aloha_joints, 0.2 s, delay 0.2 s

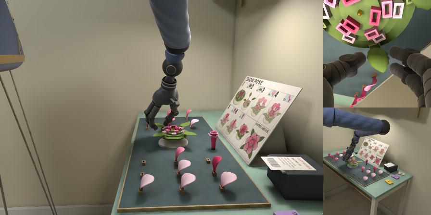R joints 80 35 -106 100 -53 2 -38, 696 -46 886, -9 36 -93, -98 -19 2, 38, tips 0 -30 177, 15 28 178, -15 32 178. Torso joints 864. Base. Camera 435 -926 1174, 28 93 -23, 96 -29 -2
[1.395, 0.608, -1.853, 1.750, -0.931, 0.034, -0.658, 0.25, 0.000, -0.030, 0.177, 0.015, 0.028, 0.178, -0.015, 0.032, 0.178, 0.864, 0.000, 0.000, 0.000]

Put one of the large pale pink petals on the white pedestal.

[1.417, 0.614, -1.833, 1.784, -0.946, 0.013, -0.534, 0.24, 0.000, -0.031, 0.177, 0.015, 0.029, 0.178, -0.015, 0.029, 0.178, 0.865, 0.000, 0.000, 0.000]
